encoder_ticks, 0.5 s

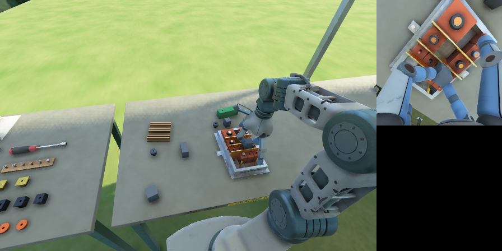R joints 74 -67 -4 119 -1 62 86, 406 -193 100, 3 1 -100, -4 -100 -1, 24, tips 0 -21 156, 98 0 156, 0 22 157, -97 0 156. Torso joints 528. Base. Camera 19 147 651, 69 -14 -71, -20 -98 0
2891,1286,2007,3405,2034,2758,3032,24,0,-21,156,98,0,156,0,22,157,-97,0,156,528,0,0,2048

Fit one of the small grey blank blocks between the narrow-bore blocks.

2892,1286,2019,3424,2035,2727,3030,9,0,-10,152,98,0,156,0,5,148,-97,0,156,528,0,0,2048
